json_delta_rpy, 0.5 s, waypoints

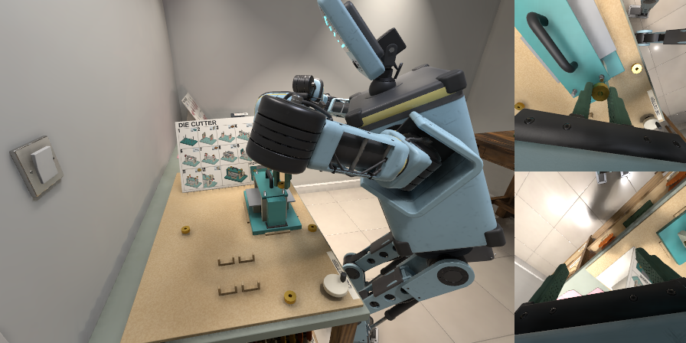R 383 -202 1042, 0 0 -100, 0 100 0, 110. L 359 188 1004, 0 0 -100, -98 22 0, 25. Base. Camera 188 816 1359, 33 -84 -43, -93 -36 -3

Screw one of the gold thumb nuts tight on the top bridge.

{"right": {"position": {"x": -0.2, "y": -0.4, "z": -0.5}}, "left": {"position": {"x": -1.0, "y": -5.4, "z": -3.1}, "rotation": {"roll": -0.1, "pitch": 0.0, "yaw": 4.3}, "grip": 0.12}, "base": {"forward": 0.1, "left": -0.2, "turn_left": 0.0}}
